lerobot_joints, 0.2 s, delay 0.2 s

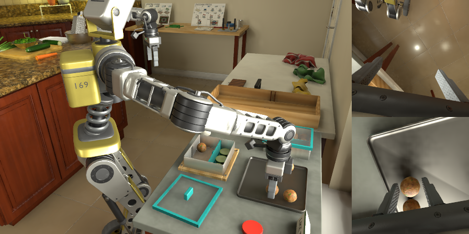R joints 86 69 -109 76 -86 68 -132, 439 -488 25, 0 0 -100, 67 74 0, 47. L joints 0 110 17 136 -64 87 -132, 274 296 250, 0 0 -100, 0 100 0, 110. Torso joints 424. Base. Camera -46 -1061 637, 27 85 -45, 95 -32 -4
{"right_j1.pos": 85.6, "right_j2.pos": 69.5, "right_j3.pos": -108.7, "right_j4.pos": 75.8, "right_j5.pos": -85.8, "right_j6.pos": 67.5, "right_j7.pos": -131.8, "right_grip.pos": 43, "left_j1.pos": 0.1, "left_j2.pos": 110.4, "left_j3.pos": 17.0, "left_j4.pos": 136.1, "left_j5.pos": -63.9, "left_j6.pos": 86.6, "left_j7.pos": -131.6, "left_grip.pos": 100, "t1.pos": 424.1, "forward.pos": 0.0, "left.pos": 0.0, "turn_left.pos": 0.0}

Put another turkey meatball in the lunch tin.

{"right_j1.pos": 85.7, "right_j2.pos": 69.5, "right_j3.pos": -108.7, "right_j4.pos": 75.9, "right_j5.pos": -85.8, "right_j6.pos": 67.7, "right_j7.pos": -131.8, "right_grip.pos": 31, "left_j1.pos": 0.1, "left_j2.pos": 110.4, "left_j3.pos": 17.0, "left_j4.pos": 136.1, "left_j5.pos": -63.9, "left_j6.pos": 86.6, "left_j7.pos": -131.6, "left_grip.pos": 100, "t1.pos": 424.1, "forward.pos": -0.3, "left.pos": -0.1, "turn_left.pos": 0.0}
